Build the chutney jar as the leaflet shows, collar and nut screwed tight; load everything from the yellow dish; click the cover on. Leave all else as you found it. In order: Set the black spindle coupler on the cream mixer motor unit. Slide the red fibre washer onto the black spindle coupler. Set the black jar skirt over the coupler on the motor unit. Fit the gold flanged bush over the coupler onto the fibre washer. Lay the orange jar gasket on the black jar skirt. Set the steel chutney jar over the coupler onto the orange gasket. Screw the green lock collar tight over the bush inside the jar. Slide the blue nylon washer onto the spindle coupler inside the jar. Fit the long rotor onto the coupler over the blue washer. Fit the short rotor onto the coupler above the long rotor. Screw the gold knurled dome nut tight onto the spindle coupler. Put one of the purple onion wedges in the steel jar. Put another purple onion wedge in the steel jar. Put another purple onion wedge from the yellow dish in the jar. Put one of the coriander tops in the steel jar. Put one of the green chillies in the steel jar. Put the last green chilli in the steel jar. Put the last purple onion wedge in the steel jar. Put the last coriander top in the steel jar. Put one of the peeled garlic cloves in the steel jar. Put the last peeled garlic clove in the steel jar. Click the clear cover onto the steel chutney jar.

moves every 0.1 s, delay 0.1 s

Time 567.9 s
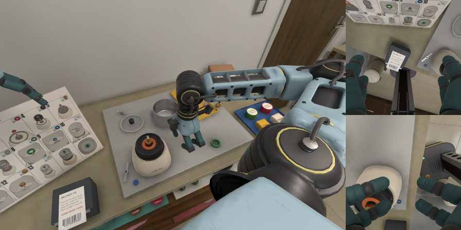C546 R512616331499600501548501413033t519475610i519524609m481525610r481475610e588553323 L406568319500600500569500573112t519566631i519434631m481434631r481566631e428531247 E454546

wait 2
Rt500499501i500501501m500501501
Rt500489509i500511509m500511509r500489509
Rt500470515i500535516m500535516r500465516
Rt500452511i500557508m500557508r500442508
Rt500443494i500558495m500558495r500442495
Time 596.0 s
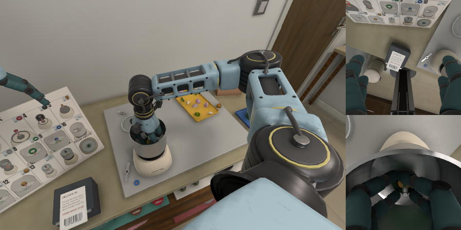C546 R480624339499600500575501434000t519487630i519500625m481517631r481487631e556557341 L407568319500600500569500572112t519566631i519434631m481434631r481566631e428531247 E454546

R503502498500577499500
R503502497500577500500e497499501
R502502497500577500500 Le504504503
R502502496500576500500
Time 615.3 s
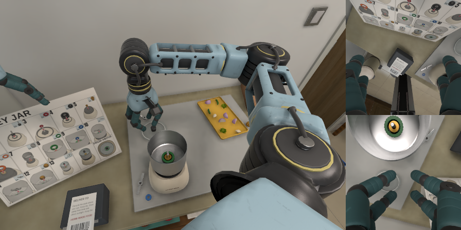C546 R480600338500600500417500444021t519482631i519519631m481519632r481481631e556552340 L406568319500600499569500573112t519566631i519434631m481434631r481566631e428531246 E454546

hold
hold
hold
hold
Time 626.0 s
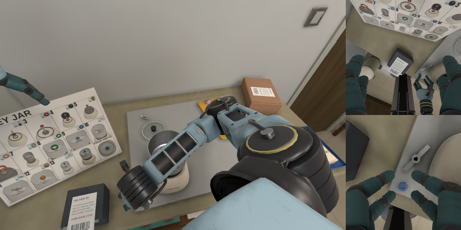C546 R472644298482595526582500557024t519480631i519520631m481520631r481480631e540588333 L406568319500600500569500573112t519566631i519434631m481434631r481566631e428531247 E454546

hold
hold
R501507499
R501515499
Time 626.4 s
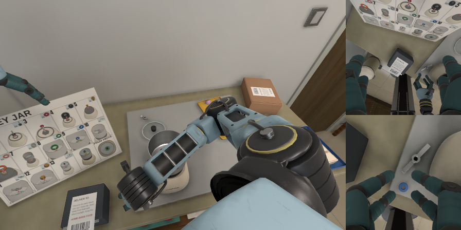C546 R472645298482595526582500557024t519480631i519520631m481520631r481480631e540588333 L406568319500600500569500573112t519566631i519434631m481434631r481566631e428531247 E454546

R501522498
R501525498
R501522498
R501518498
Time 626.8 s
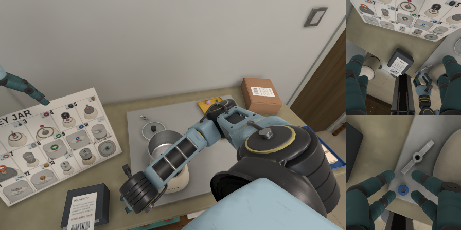C546 R472652298482595527582500557024t519480631i519520631m481520631r481480631e541590332 L406568319500600500569500573112t519566631i519434631m481434631r481566631e428531247 E454546

R501511498
hold
hold
hold
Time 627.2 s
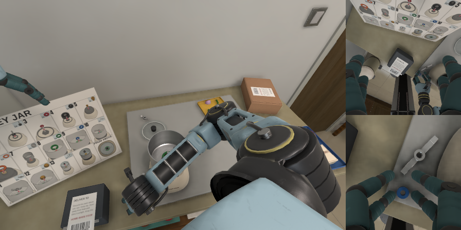C546 R473655298482595526582500557024t519480631i519520631m481520631r481480631e541591331 L406568319500600500569500573112t519566631i519434631m481434631r481566631e428531247 E454546

Rt500505500i500496500m500495500r500505500
hold
Rt500505500i500496500m500495500r500505500
Rt500505500i500496500m500495500r500505500
Rt500505500i500496500m500495500r500505500
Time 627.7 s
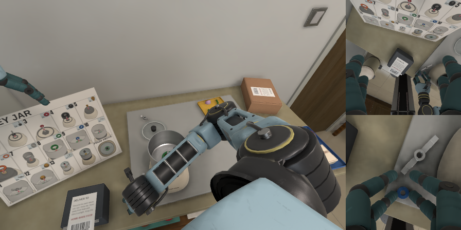C546 R473655298482595526582500557015t519485631i519516631m481515631r481484631e541591331 L406568319500600500569500573112t519566631i519434631m481434631r481566631e428531247 E454546

Rt500505500i500496500m500495500r500505500
Rt500505500i500496500m500495500r500501500
Rt500505500i500496500m500495500r500499500
Rt500505500i500496500m500494500
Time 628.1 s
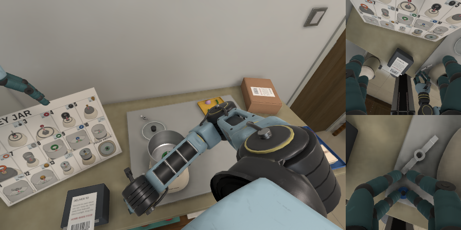C546 R473655298482595526582500557004t519491631i519511631m481510631r481488631e541591331 L406568319500600500569500573112t519566631i519434631m481434631r481566631e428531247 E454546

Rt500504500i500496500m500494500
R500501499i500496500m500499500
Ri500495500
Rt500504498i500495498m500496498r500506498
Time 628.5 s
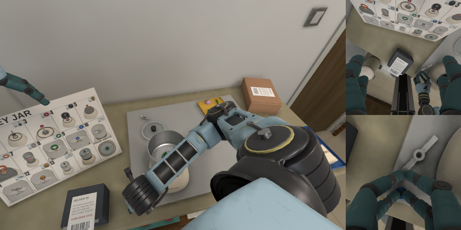C546 R473655298482595526582500557000t519495632i519508631m481506631r481486631e541591331 L406568319500600500569500573112t519566631i519434631m481434631r481566631e428531247 E454546

R500498499m500495498e497497502
R500494499
R500487499
R500481499
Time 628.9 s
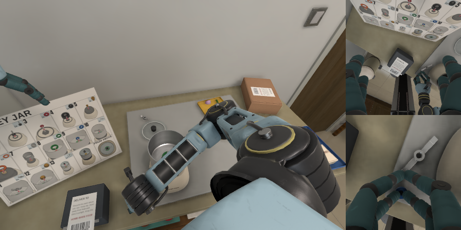C546 R473653298482595526582500557000t519495631i519508631m481506631r481487631e540590332 L406568319500600500569500573112t519566631i519434631m481434631r481566631e428531247 E454546

R500479499
R500481499
hold
hold
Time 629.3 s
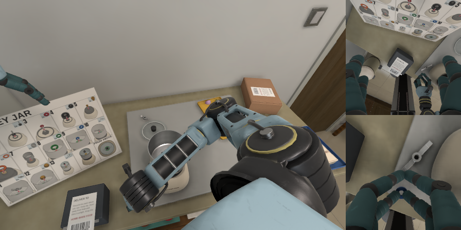C546 R473648298481595526582500557000t519496631i519508631m481506631r481487631e540588333 L406568319500600500569500573112t519566631i519434631m481434631r481566631e428531247 E454546

Rt500502499i500496498
hold
R500499498
hold
R500497498i500497498
R501490499500501500500
R501479500500502500500
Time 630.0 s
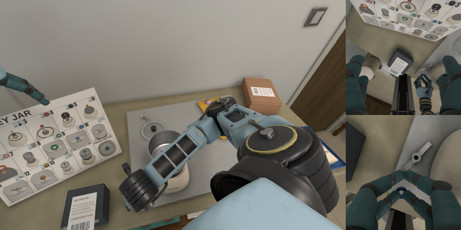C546 R473647298482595526582500557000t519495631i519508631m481506631r481487631e540588333 L406568319500600500569500573112t519566631i519434631m481434631r481566631e428531247 E454546

R502460501499504500500
R503443502499506500500
R504429503498509500500e490476513
R505422506497513500500e485461517
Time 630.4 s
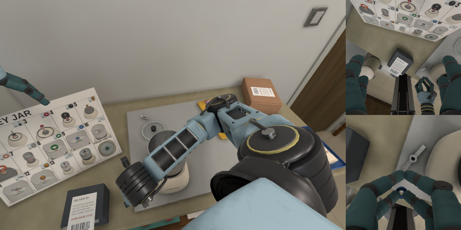C546 R473634299482595526585501553000t519495631i519508630m481506631r481487631e539584336 L406568319500600500569500573112t519566631i519434631m481434631r481566631e428531247 E454546

R510425511495523499500e489450520
R516433515493533498500e498443519
R522444519492542498500e509439515
R525454521493548498500e518441511
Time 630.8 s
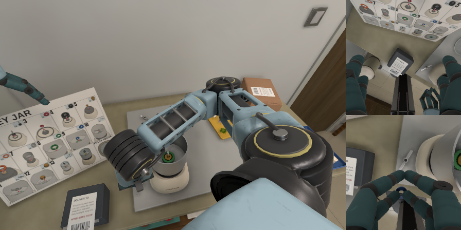C546 R477612303489596524595503530000t519495631i519509630m481506631r481487631e538567342 L406568319500600500569500573112t519566631i519434631m481434631r481566631e428531247 E454546

R526466523494553498500e523456506
R527477525495557497500e525473501
R527487526497559496500e525484499
R527494527499559495500e525485498
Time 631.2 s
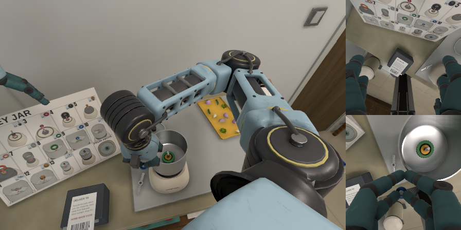C546 R485601310503598520597502475000t519495631i519509630m481506631r481487631e546556343 L406568319500600500569500572112t519566631i519434631m481434631r481566631e428531248 E454546

R526503527502558494500
R526510525504556493500
R523517522505550493500
R520520518506541494500
